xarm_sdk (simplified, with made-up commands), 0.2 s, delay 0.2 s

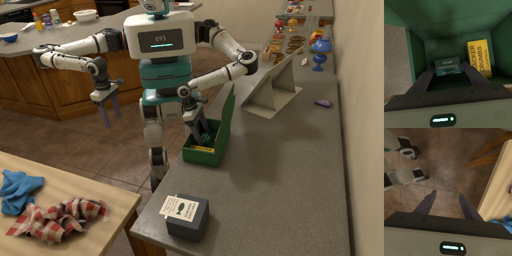R 370 -251 152, 0 0 -100, 91 -41 0, 73. L 399 156 24, 13 30 -94, 91 -41 0, 95. Base. Camera 1354 64 781, -81 3 -59, 9 99 -7
right.set_servo_cartesian([370.3, -251.2, 152.3, 179.7, 0.1, 65.5])
right.set_gripper_position(487)
left.set_servo_cartesian([399.0, 156.2, 23.7, -179.9, -19.3, 65.7])
left.set_gripper_position(628)
base.move(0.0, 0.0, 0.0)

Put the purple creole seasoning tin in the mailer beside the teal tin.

right.set_servo_cartesian([370.4, -251.1, 152.5, 179.7, 0.1, 65.5])
left.set_servo_cartesian([397.7, 152.7, 64.5, -179.8, -19.2, 65.7])
left.set_gripper_position(632)
base.move(0.0, -0.1, 0.0)
